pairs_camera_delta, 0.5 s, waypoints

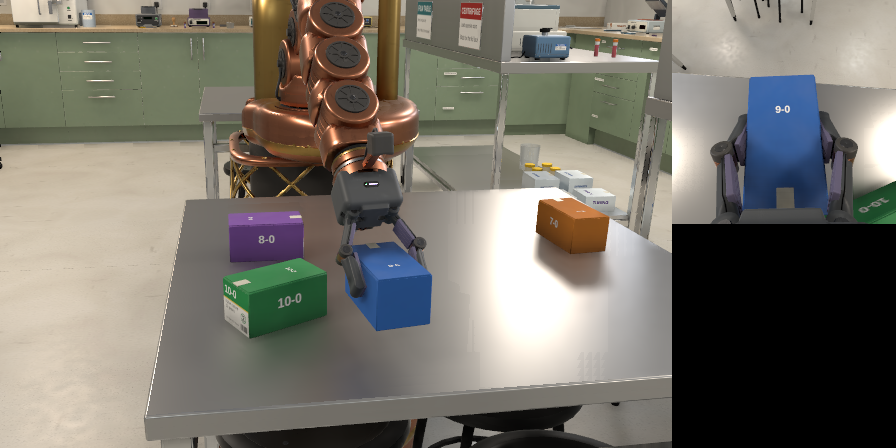R 58 62 760, 21 86 -47, -96 8 -27, 61. Camera 376, 1 -95 -31

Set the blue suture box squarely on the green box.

position x=-33 y=-30 z=+18 rotation rx=+0.2 ry=+31.7 rz=+10.5 grip=-2
